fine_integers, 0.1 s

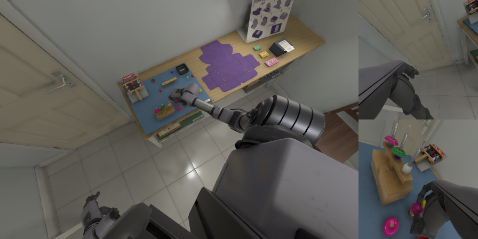R 430 -405 847, 0 0 -100, 100 8 0, 13, tips 15 26 108, 22 64 109, 5 43 69, -12 41 61, -27 38 55. L 390 290 1015, 0 0 -100, -100 0 0, 96, tips 15 12 123, 26 -105 124, 5 -106 125, -16 -106 122, -40 -102 103. Base. Camera 187 -45 1710, 16 -27 -95, -86 -51 0
42994,-40505,84676,21241,23128,-11,1293,1533,2587,10800,2246,6427,10942,500,4333,6852,-1151,4121,6097,-2727,3832,5544,39005,29000,101496,22212,-22211,1,9600,1501,1198,12309,2592,-10543,12443,500,-10619,12530,-1612,-10637,12167,-3973,-10203,10318,0,0,0

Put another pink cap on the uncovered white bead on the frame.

43181,-39456,89376,21148,23235,-5,1053,1553,2710,10739,2251,6181,10854,500,4332,6835,-1138,4127,6134,-2703,3837,5540,39013,28996,101501,22218,-22209,0,9600,1500,1194,12310,2592,-10540,12445,500,-10616,12531,-1612,-10637,12167,-3972,-10202,10319,32,4,1
